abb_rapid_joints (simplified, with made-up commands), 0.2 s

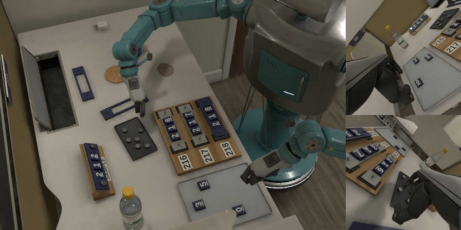R joints 74 60 -52 87 96 -68 -38, 589 -321 70, 0 1 -100, 56 83 0, 36, tips 15 12 111, 16 82 112, 6 44 74. L joints 95 49 -67 105 72 -72 24, 600 188 158, 0 0 -100, -87 50 0, 22, tips 16 -21 107, 16 -73 108, 7 -44 74. Torso joints 153. Base. Camera 1214 386 1228, -46 -40 -79, -66 75 0
T_ROB_R: MoveAbsJ [74.5,59.8,-52.5,87.1,96.2,-68.0,-37.7], v10, fine, tool0;
T_ROB_R: g_MoveTo 35.7;
T_ROB_R: Set_thumb [14.8,12.0,111.0];
T_ROB_R: Set_index [15.7,81.6,112.1];
T_ROB_R: Set_middle [6.4,43.8,74.0];
T_ROB_L: MoveAbsJ [95.1,49.3,-66.7,105.0,71.6,-72.0,24.3], v10, fine, tool0;
T_ROB_L: g_MoveTo 22.4;
T_ROB_L: Set_thumb [16.2,-20.7,107.0];
T_ROB_L: Set_index [16.5,-72.6,107.9];
T_ROB_L: Set_middle [6.6,-43.6,74.0];
Set_torso [152.7];
Set_base [0.0,0.0,0.0];

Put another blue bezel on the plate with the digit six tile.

T_ROB_R: MoveAbsJ [75.6,58.7,-50.2,72.0,103.4,-78.4,-61.7], v400, fine, tool0;
T_ROB_R: Set_thumb [14.7,11.9,110.9];
T_ROB_R: Set_index [15.7,81.5,112.1];
T_ROB_R: Set_middle [6.4,43.8,74.2];
T_ROB_L: MoveAbsJ [95.1,49.3,-66.7,105.0,71.6,-72.1,24.3], v10, fine, tool0;
T_ROB_L: Set_thumb [16.3,-20.8,107.0];
T_ROB_L: Set_index [16.2,-71.7,107.8];
T_ROB_L: Set_middle [6.6,-43.6,73.3];
Set_base [-0.1,0.2,0.0];
